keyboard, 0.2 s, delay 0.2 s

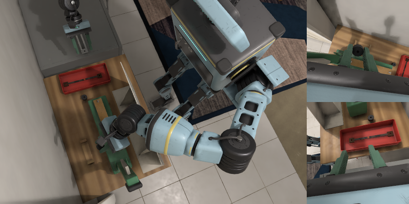R -179 1139 615, 27 70 -66, -92 0 -38, 51. L -65 973 150, -47 84 -27, -47 2 88, 25. Base. Camera 1264, 12 94 31, 99 -12 0

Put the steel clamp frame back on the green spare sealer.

R> a15 w42 x3 L> x25
